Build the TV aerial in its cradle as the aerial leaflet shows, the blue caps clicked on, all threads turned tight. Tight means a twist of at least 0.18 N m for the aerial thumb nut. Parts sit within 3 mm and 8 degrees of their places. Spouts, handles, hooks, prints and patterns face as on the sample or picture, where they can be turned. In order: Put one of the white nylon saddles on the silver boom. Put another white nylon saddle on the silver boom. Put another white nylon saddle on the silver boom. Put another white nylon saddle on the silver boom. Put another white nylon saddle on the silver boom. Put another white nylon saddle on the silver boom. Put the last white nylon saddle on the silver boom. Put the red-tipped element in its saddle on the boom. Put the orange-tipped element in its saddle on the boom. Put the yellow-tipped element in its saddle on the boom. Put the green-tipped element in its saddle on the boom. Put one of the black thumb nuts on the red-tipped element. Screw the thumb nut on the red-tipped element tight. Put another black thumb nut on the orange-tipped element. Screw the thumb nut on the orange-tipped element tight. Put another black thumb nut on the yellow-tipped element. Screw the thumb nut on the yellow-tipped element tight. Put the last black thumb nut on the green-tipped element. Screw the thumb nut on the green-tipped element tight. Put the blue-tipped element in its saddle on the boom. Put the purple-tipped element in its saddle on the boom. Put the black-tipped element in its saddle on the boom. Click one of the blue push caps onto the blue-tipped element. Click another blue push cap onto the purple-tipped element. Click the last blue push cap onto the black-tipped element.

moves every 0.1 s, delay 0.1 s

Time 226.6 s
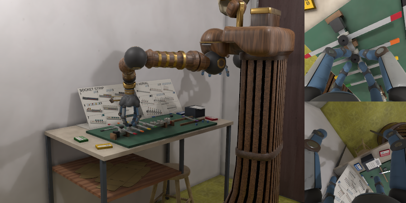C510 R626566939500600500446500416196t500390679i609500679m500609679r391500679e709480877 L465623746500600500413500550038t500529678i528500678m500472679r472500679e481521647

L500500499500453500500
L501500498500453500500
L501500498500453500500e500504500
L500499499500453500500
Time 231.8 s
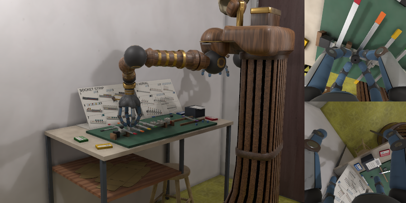C510 R626566939500600500446500416196t500390679i609500679m500609679r391500679e709480877 L465623746500600500456500590036t500528678i528500678m500472679r472500679e480519648

L501498499500453500500r499500500e499502502
L500499499500453500500
L500500499500453500500e499504502
L501500499500453500500
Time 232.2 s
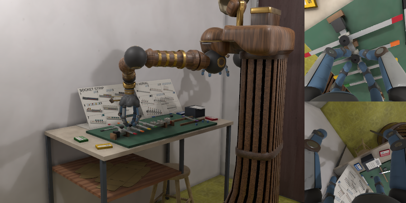C510 R626566939500600500446500416196t500390679i609500679m500609679r391500679e709479877 L465623745500600500408500539037t500529679i528500679m500472679r472500679e481520647

L501499499500453501500e500503500
L501500499500453500500
L501500499500453500500e499504501
L500499499500453500500
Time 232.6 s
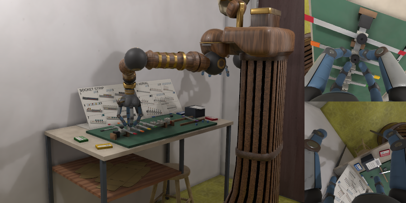C510 R626566939500600500446500416196t500390679i609500679m500609679r391500679e709481877 L465623746500600500405500468037t500529679i528500679m500472679r471500679e481522647

L500500499500453500500e499503501
L500500499500453500500
L500499499500454500500e500506499
L501500499500454500500e500506499
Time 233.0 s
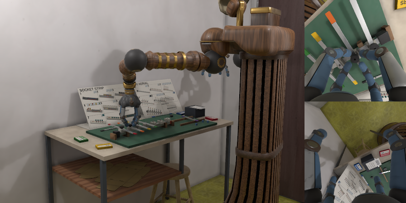C510 R626566939500600500446500416196t500390679i609500679m500609679r391500679e709480877 L465623746500600500450500413037t500529679i528500679m500472679r471500679e481523646

L501500499500453500500
L500499499500453500500e499504501
L500500498500453500500
L500500498500453500500e500504500
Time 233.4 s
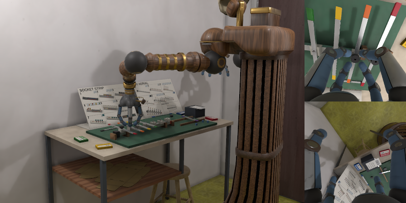C510 R626566939500600500446500416196t500390679i609500679m500609679r391500679e709480877 L465623746500600500520500402037t500529679i528500679m500472679r471500679e481526646

L501501499501453500500
L500498499501453500500e500506499
L501499498500453500500
L501501499500453500500i499500500e499507502
